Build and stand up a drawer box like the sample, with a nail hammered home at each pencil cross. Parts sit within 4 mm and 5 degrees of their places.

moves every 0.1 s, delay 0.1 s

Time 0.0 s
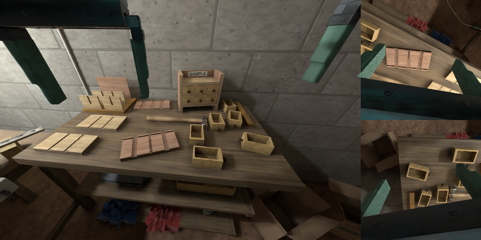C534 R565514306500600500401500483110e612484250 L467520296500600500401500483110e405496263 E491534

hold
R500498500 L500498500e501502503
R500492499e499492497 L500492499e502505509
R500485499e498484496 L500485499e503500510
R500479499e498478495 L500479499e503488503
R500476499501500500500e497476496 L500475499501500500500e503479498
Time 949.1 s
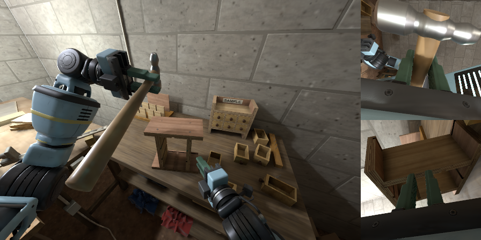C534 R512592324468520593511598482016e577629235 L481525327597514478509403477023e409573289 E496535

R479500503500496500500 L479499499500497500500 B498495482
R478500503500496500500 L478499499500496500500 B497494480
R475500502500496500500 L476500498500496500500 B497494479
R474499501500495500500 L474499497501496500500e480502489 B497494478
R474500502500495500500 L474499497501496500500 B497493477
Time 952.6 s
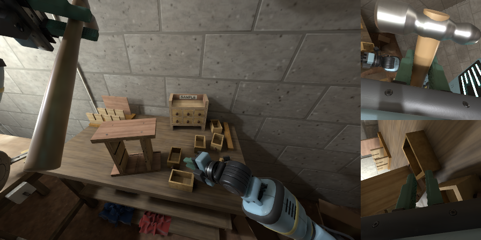C534 R507607337445557562545582465016e597609267 L461495322596521520529426439023e392554285 E496535

R539485521492511487500 L527486496518496503500
R539484521492511487500e501479523 L528486495517496503500
R540484521492511487500 L529487495517496503500
R540485521492511487500 L527493496517496503500
R540484521492512487500 L524502498517496504500
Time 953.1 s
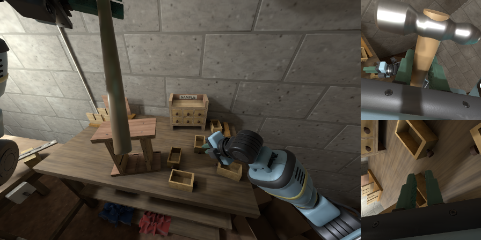C534 R528599348473575560554563444016e599598279 L476489320592518534539452421023e397549288 E496535

R539483520492512487500 L519517502517496505500
R539484520492511487500 L515530505516496506500
R538486521492510487500 L512539507516496506500
R536488523492509487500 L511542507516496506500
R530495528492507485500 L509540506514497506500
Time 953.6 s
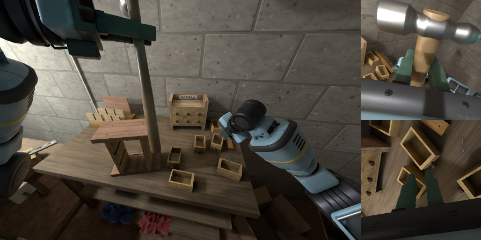C534 R549591360504587550553540426016e598584290 L485506322587515546549483414023e397562287 E496535

R524503534492505484500 L508535505512497505500
R518510538492503484500 L507527505509498504500
R514513540492501483500 L505520504507498503500
R512514539493500484500 L502511502504499502500
R511515536494500485500 L500503500
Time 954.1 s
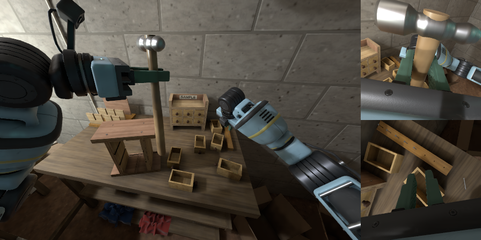C534 R559596380532588535557511419016e584571300 L488519324584514552552500415023e395572283 E496535

R510519529496500489500 L500499499
R509524521497500492500
R508525513
R505521507
R502514503
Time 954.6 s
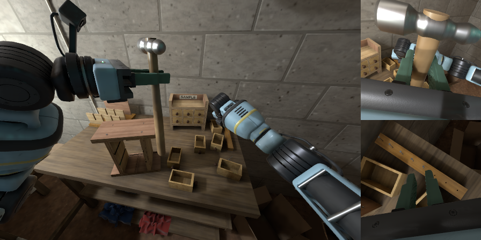C534 R563607390543585530557500418016e573569304 L488519324585514552552500415023e395572283 E496535

hold
hold
hold
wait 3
L499500500
hold
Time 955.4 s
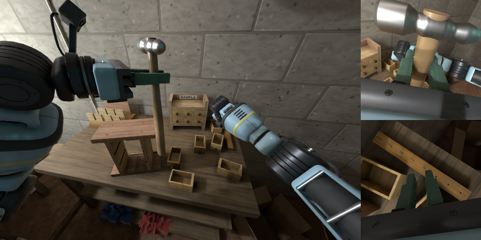C534 R563608390543585530557500418016e572569304 L488520324585514552552500415023e395572283 E496535

hold
hold
R504506500 L500499500500500500510
R508513501 L500499500500500500505
R511518502
R511519503 L500498499501500499500
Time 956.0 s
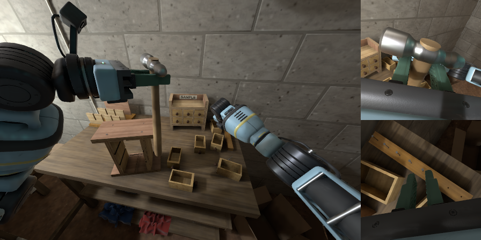C534 R566613391543585530557500418016e573571303 L488520325585514552552500415028e395572283 E496535

R509516503 L500497499504500494500
R505511503 L500496500507500489500
R502505502 L500497500505500491500
hold
L500499499501500499500
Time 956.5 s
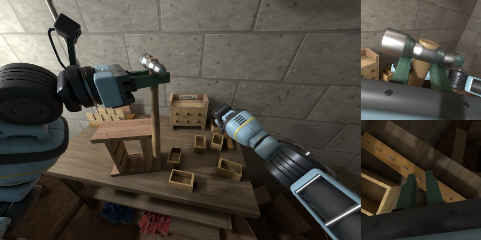C534 R569618392543585530557500418016e572572303 L488519324585500552552500415028e396579281 E496535

R501500499
hold
hold
R500500500500500500484 L500499500500500500472
hold
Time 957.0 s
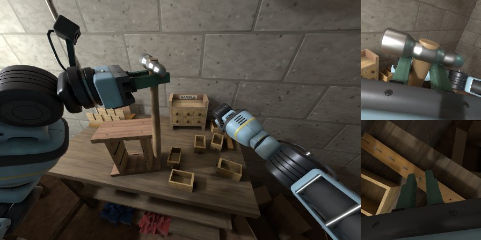C534 R569618392543585530557500418016e573573303 L488519324585500552552500415026e396579281 E496535

hold
hold
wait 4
L500498500
hold
hold
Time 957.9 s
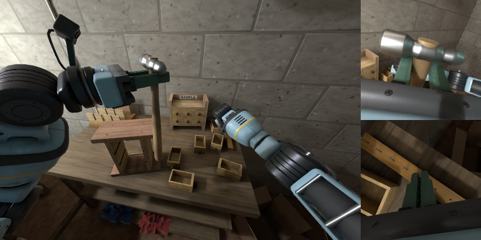C534 R569618392543585530557500418003e573573303 L488518324585500552552500415025e396579281 E496535

hold
R500496500
R500493500
R500489500
R500486499
R499483496499501500500
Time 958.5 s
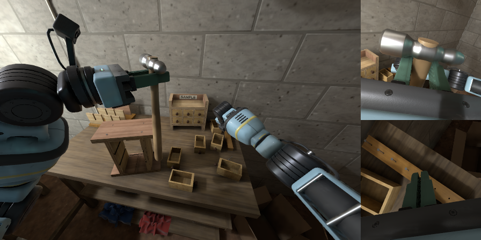C534 R569614392543585530557500418003e574571303 L488518324585500552552500415025e396579281 E496535

R498484489497502501500
R496491474494505502500
R495499458491508504500
R493503449489510505500
R492503446487510506500e519513490
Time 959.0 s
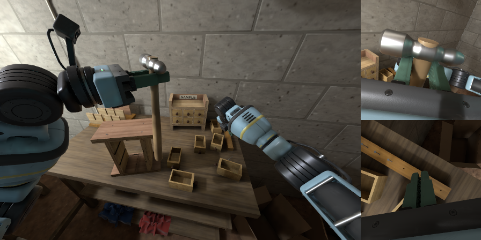C534 R567610375541590516549493413003e581575300 L488518324585500552552500415025e396579281 E496535

R491504448487508508500e525502491
R491505454489505510500e532492491
R492507469493500513500e530491491
R492508483496496516500e525495490
R492507491498494517500e522497490
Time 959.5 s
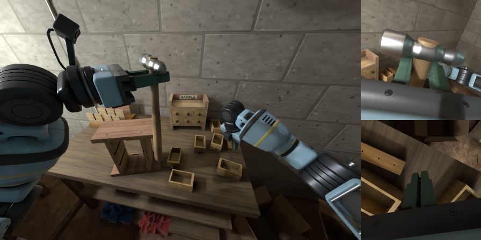C534 R562613356523597500548489413003e595573295 L488518324585500552552500415025e396579281 E496535

R492507492499493516500e521498489
R493508493500494514500e516502490
R495509495500495511500
R497514496499497507500
R499515499
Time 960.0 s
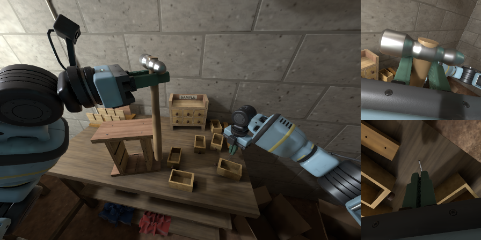C534 R559618353500600500557499418003e603575291 L488519325585500552552500415025e396579281 E496535

R502513501
R504509503
R505507503
R504508502
R504508502
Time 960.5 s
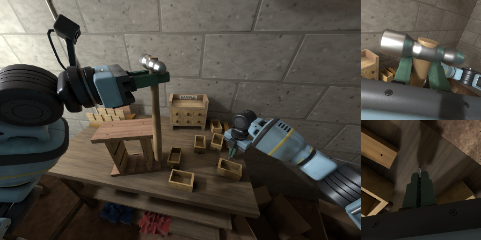C534 R561623354500600500557500418003e603577290 L488519325585500552552500415025e396579281 E496535

R503507502
R502504501
hold
hold
R500500500501500500510
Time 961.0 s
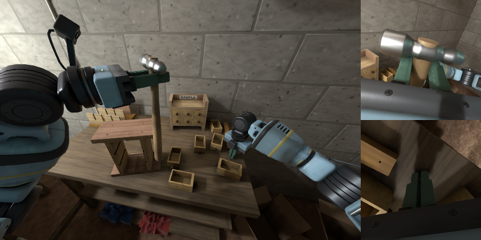C534 R562625355500600499557500418003e603577290 L488519325585500552552500415025e396579281 E496535

hold
hold
hold
hold
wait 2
R497500498
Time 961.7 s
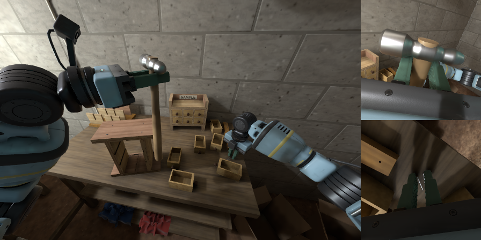C534 R562625355500600500557500418013e603577289 L488519325585500552552500415025e396579281 E496535

R494500496
R492500495
R493500495
R496500496
hold
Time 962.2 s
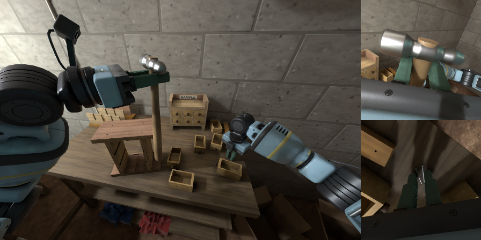C534 R559625352500600500557500418013e603578289 L488519325585500552552500415025e396579281 E496535

R500500500
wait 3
R500500500
R499501501
R498501502
R499501501
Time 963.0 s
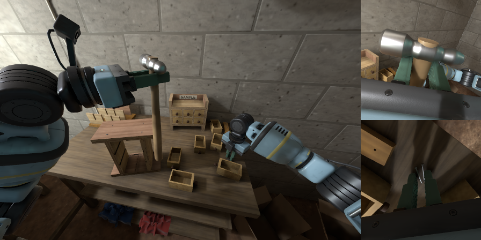C534 R558626353500600500557500418013e602578290 L488519325585500552552500415025e396579281 E496535

R500501500
R500502500
R500503500
R500500500 L500500500
hold
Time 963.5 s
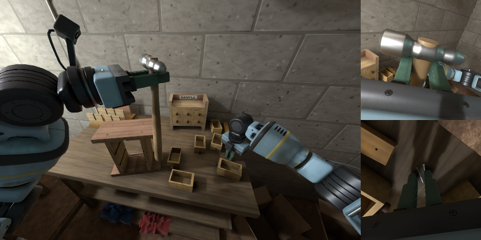C534 R558626353500600500557500418013e602578290 L488519325585500552552500415025e396579281 E496535

hold
hold
hold
hold
hold
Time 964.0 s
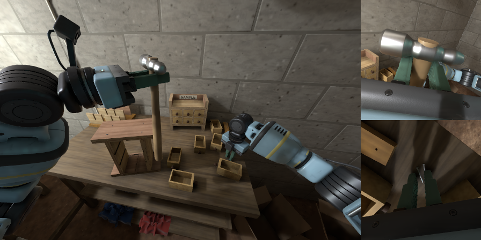C534 R558626353500600500557500418013e602578290 L488519325585500552552500415025e396579281 E496535

R500500500500500500487
hold
hold
hold
hold
hold
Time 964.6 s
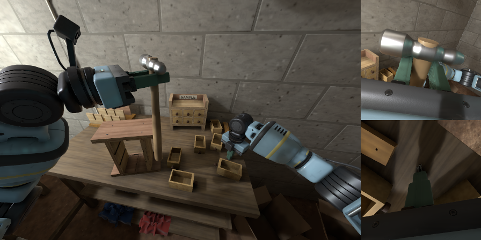C534 R558626353500600500557500418000e602578290 L488519325585500552552500415025e396579281 E496535

R500498499
R500495499
R500494500
R500495500
R500497500
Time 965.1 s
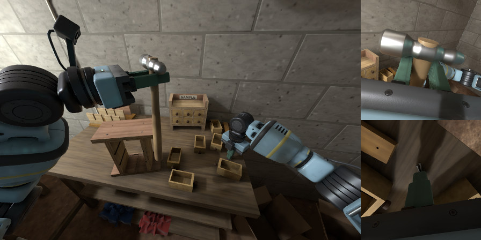C534 R558624353500600500557500418000e602578290 L488519325585500552552500415025e396579281 E496535

hold
hold
R500500500500500500522
hold
hold
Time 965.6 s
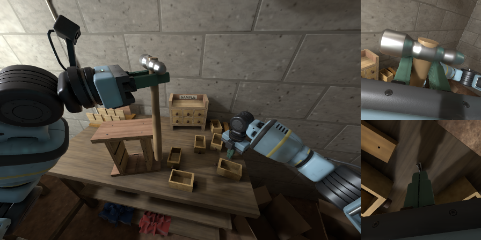C534 R558623353500600500557500418014e602578290 L488519325585500552552500415025e396579281 E496535

hold
hold
hold
R506500500500500500478
R511500501
R512501501
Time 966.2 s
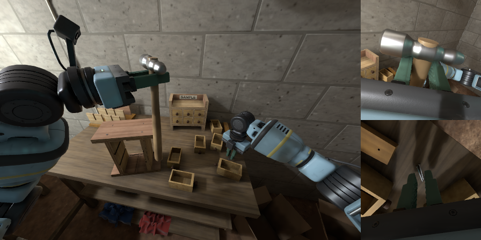C534 R560623353500600500557500418000e603577289 L488519325585500552552500415025e396579281 E496535

R509501501
hold
R501500500
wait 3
R500501500
R500502500
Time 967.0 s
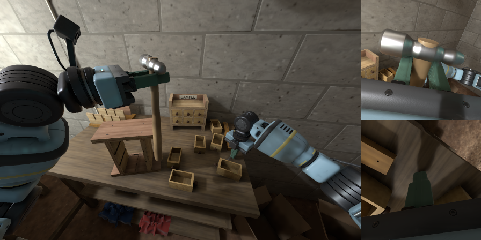C534 R563624354500600500557500418000e604577289 L488519325585500552552500415025e396579281 E496535

R500502499
R500502499
hold
R500502500
hold
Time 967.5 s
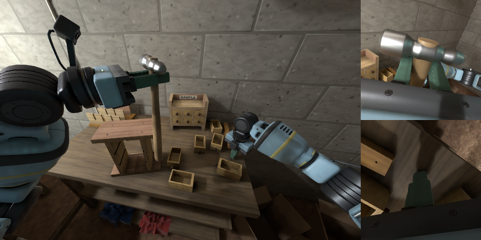C534 R563625353500600500557500418000e604578288 L488519325585500552552500415025e396579281 E496535

R500502500
hold
R500502500
hold
R500500500 L500500500
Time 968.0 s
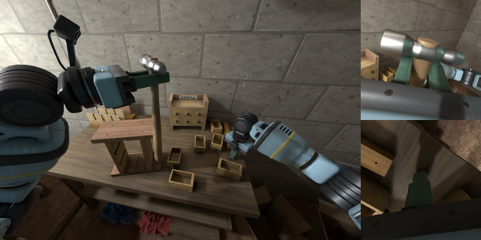C534 R563625354500600500557500418000e604578289 L488519325585500552552500415025e396579281 E496535

hold
hold
hold
hold
hold
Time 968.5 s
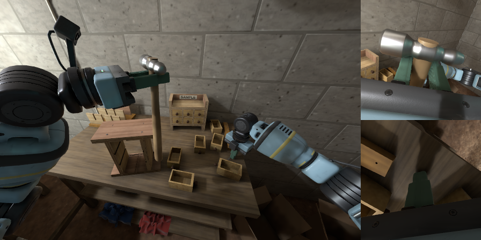C534 R563625354500600500557500418000e604578289 L488519325585500552552500415025e396579281 E496535

hold
R501501500
R503501501
R506501503
R511501505
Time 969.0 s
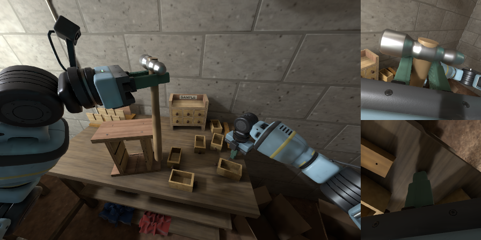C534 R564625355500600500557500418000e604578289 L488519325585500552552500415025e396579281 E496535

R514501507
R515501507
R514501507
R511501506
R509501505
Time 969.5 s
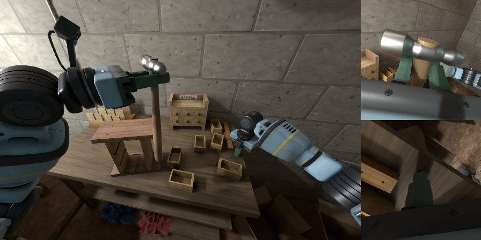C534 R570626358500600500557500418000e605576289 L488519325585500552552500415025e396579281 E496535

hold
hold
hold
R500498500500500500515
R500496500
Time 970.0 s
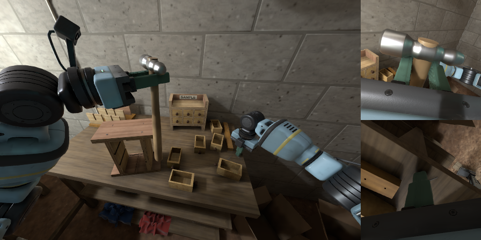C534 R571625358500600500557500418013e605576289 L488519325585500552552500415025e396579281 E496535

R496496499500501500500
R492498497
R491500497
R492500497499500500500
R494500498
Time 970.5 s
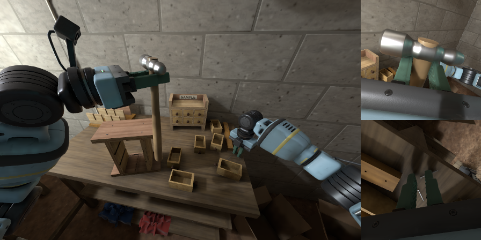C534 R568624357500600500557500417015e604576289 L488519325585500552552500415025e396579281 E496535

hold
hold
hold
R493500497500497500500
R485500493501495500500
R480501491501493500500
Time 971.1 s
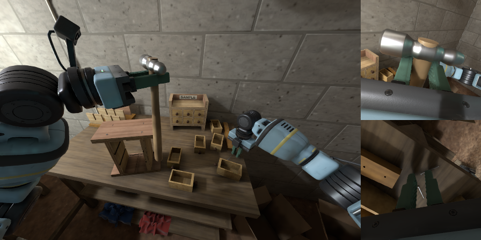C534 R565624356500600500559500419015e603577289 L488519324585500552552500415025e396579281 E496535

R481501492500493500500
R486502494500495500500
R492504496500497501500
hold
hold
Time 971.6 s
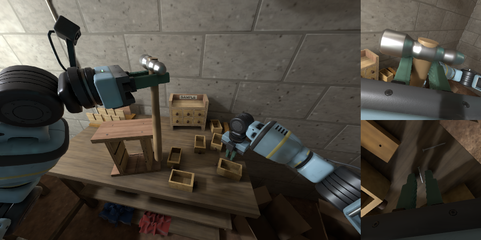C534 R558626353499600500566501425015e602579289 L488519325585500552552500415025e396579281 E496535

hold
R500500500
R500501500
R500502500
hold
R500502500
hold
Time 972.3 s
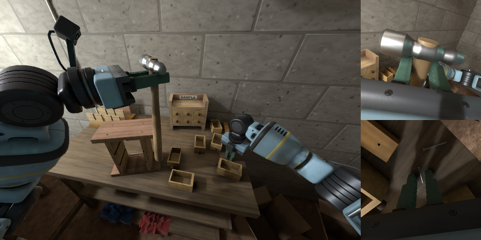C534 R558626353499600500566501425015e602579289 L488519325585500552552500415025e396579281 E496535

R500500500 L500500500
hold
hold
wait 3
R500500499500500500485
hold
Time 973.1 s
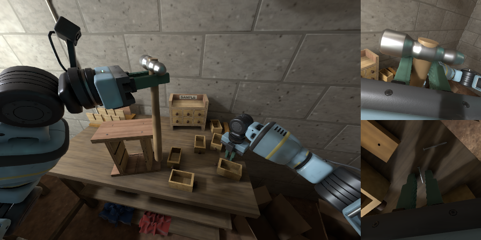C534 R558626353499600500566501425013e602579289 L488519325585500552552500415025e396579280 E496535

hold
hold
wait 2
R500489500
R499479500500501500500
R496474500499505502500
